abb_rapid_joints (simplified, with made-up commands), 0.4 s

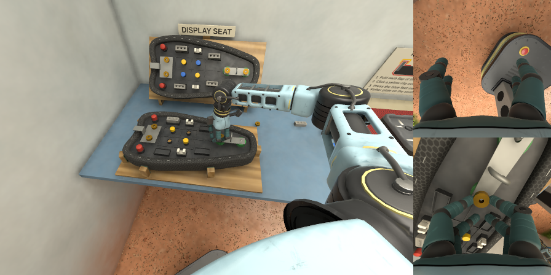R joints 74 57 -89 88 -95 74 38, 504 -298 905, 1 8 -100, -99 11 0, 21, tips 19 -20 130, 19 18 130, -19 12 129, -19 -12 129. L joints -21 28 -41 51 -163 18 -30, 64 318 485, 0 0 -100, 48 -88 0, 112, tips 19 66 131, 19 -66 131, -19 -66 131, -19 66 131. Torso joints 756. Base. Head -29 50. Camera 120 -37 1452, 56 -31 -77, -48 -88 0
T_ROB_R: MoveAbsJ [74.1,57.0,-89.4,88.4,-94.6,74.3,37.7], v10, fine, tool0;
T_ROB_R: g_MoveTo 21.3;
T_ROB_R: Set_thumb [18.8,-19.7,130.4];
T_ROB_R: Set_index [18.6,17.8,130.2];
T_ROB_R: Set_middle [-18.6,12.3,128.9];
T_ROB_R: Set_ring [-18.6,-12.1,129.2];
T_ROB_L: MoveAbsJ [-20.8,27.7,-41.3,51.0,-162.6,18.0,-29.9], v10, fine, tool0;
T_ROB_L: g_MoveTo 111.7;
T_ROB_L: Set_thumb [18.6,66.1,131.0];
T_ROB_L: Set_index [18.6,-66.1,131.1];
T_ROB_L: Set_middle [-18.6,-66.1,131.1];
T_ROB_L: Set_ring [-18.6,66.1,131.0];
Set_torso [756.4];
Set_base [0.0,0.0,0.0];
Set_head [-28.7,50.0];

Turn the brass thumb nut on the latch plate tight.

T_ROB_R: MoveAbsJ [73.5,57.4,-88.9,89.1,-99.7,72.4,97.5], v40, fine, tool0;
T_ROB_R: g_MoveTo 4.9;
T_ROB_R: Set_thumb [18.7,0.4,122.3];
T_ROB_R: Set_index [18.6,-10.4,116.9];
T_ROB_R: Set_middle [-18.6,-11.6,117.0];
T_ROB_R: Set_ring [-18.6,12.2,117.0];
T_ROB_L: MoveAbsJ [-20.8,27.6,-41.3,50.8,-162.7,17.8,-29.9], v10, fine, tool0;
Set_base [0.1,0.0,0.0];
